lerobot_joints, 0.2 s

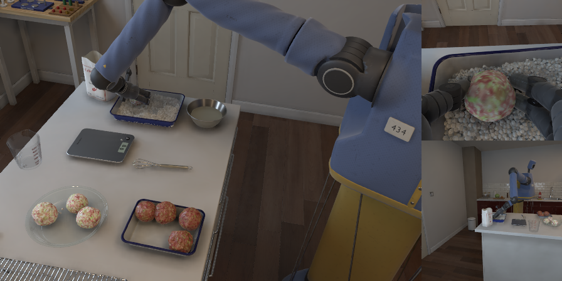R joints -13 106 -59 77 -64 8 -30, 3 -1096 939, -70 -20 -68, -26 97 -1, 53, tips 0 -40 177, 15 33 178, -15 38 178. Torso joints 805. Base. Camera 1088 -60 1890, -67 -40 -62, -55 83 6
{"j1.pos": -13.5, "j2.pos": 105.6, "j3.pos": -58.6, "j4.pos": 76.5, "j5.pos": -64.1, "j6.pos": 7.7, "j7.pos": -30.3, "grip.pos": 35, "thumb_x.pos": 0.0, "thumb_y.pos": -39.8, "thumb_z.pos": 176.6, "index_x.pos": 15.2, "index_y.pos": 33.4, "index_z.pos": 177.7, "middle_x.pos": -15.2, "middle_y.pos": 37.9, "middle_z.pos": 178.3, "t1.pos": 805.1, "forward.pos": 0.0, "left.pos": 0.0, "turn_left.pos": 0.0}

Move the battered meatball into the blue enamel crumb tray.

{"j1.pos": -5.1, "j2.pos": 109.9, "j3.pos": -70.7, "j4.pos": 80.0, "j5.pos": -50.9, "j6.pos": 15.9, "j7.pos": -27.6, "grip.pos": 25, "thumb_x.pos": 0.0, "thumb_y.pos": -34.2, "thumb_z.pos": 176.1, "index_x.pos": 15.2, "index_y.pos": 32.7, "index_z.pos": 178.2, "middle_x.pos": -15.2, "middle_y.pos": 32.9, "middle_z.pos": 177.8, "t1.pos": 805.0, "forward.pos": 0.0, "left.pos": 0.0, "turn_left.pos": 0.0}
